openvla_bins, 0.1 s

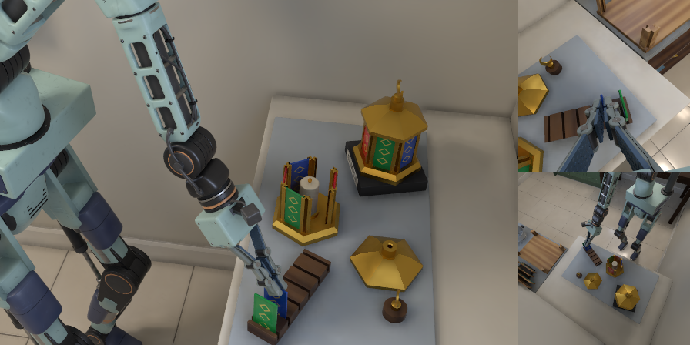R 27 192 1147, 48 80 35, -55 59 -59, 3. Base. Camera 1073, 0 -71 -71

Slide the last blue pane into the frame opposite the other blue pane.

128 126 126 128 128 128 0 128 128 128
